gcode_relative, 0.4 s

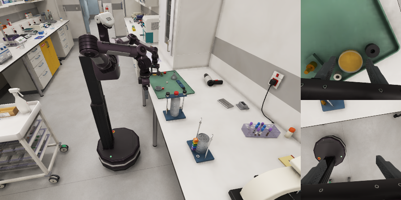R 324 -377 314, 0 0 -100, 0 -100 0, 110. L 516 470 33, 0 0 -100, -85 52 0, 66. Base. Camera 249 -1265 901, 10 80 -59, 99 -13 -1

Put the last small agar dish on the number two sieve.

T2 G91 G1 X-0.3 Y-0.1 Z-7.8 A-0.3 B-0.2 C0.0 S66.4
